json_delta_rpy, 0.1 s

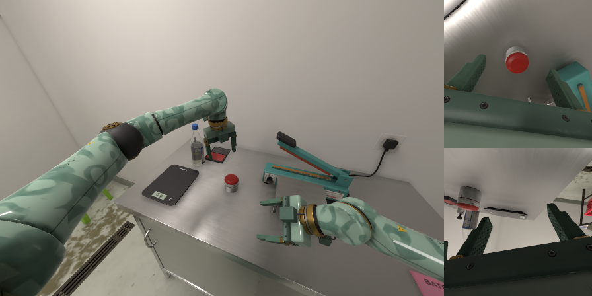R 436 17 92, 12 77 -62, -94 -12 -32, 85. L 614 222 172, 10 -8 -99, 70 -70 12, 94. Head 22 32. Camera 145 33 509, 79 32 -53, 37 -93 0

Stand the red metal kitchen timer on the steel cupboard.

{"left": {"position": {"x": -4.2, "y": -12.4, "z": -17.5}, "rotation": {"roll": 1.0, "pitch": 1.5, "yaw": 5.7}}}
